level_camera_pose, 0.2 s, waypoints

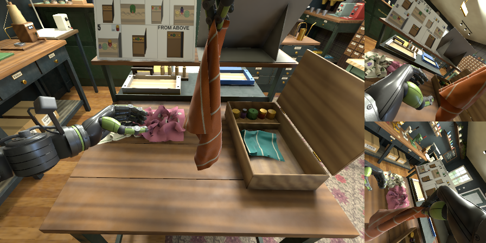R 65 64 361, 7 95 31, -69 -18 70, 0, tips 11 45 124, 21 51 126, 2 52 127, -13 47 122, -28 49 109. L -102 286 337, 94 28 19, 20 1 -98, 40, tips 15 -19 125, 21 -74 125, 4 -74 125, -13 -75 122, -27 -77 109. Base. Head 0 40. Camera 539, 1 65 76, 100 -1 0
R516516340507595531431482570000t500500500i500500500m500500500r500500500l500500500 L475571334594528519520501402040t500500500i500500500m500500500r500500500l500500500 B500500500 E500500

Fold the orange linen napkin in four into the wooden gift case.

R516516340505594533428481566000t507531485i498480491m503488494 L475571334594528519520502402041i499499500m501499500
